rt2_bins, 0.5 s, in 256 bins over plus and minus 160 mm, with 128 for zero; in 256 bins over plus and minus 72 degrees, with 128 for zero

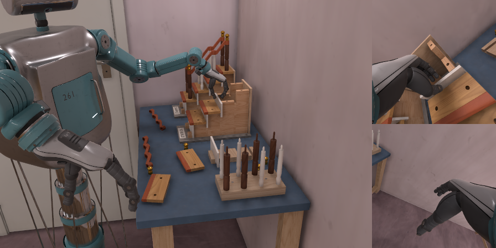R 548 -459 1257, 5 2 -100, 96 26 6, 96, tips 15 -12 123, 21 106 124, 4 106 125. L 433 587 1068, 1 1 -100, -86 -51 -2, 20, tips 15 -29 124, 22 -65 125, 5 -65 125. Base. Camera 863 -806 1597, -36 83 -42, 92 38 -4

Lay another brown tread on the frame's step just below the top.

0 128 128 128 128 128 128 0 128 128 128 128 128 128 128 128 128 125 78 148 129 127 129 84 128 150 128 128 106 128 127 105 128 128 128 128
